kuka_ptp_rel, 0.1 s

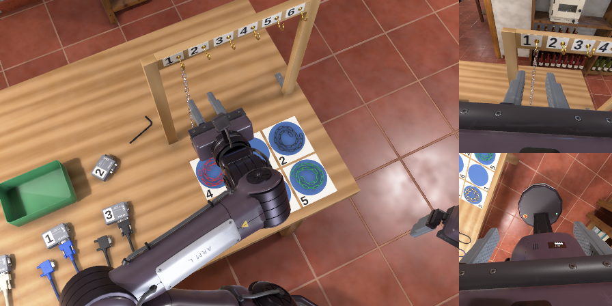R joints 156 8 -118 82 83 115 -38, 306 32 1366, 0 0 -100, 0 -100 0, 110. L joints 36 136 -13 141 -79 -24 2, 359 531 1265, 52 78 -34, 83 -55 0, 30. Torso joints 740. Camera 43 288 2063, 30 17 -94, 51 -86 1

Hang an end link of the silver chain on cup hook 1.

L: PTP_REL {A1 -0.04, A2 0.21, A3 1.07, A4 0.19, A5 -0.60, A6 1.75, A7 0.57}
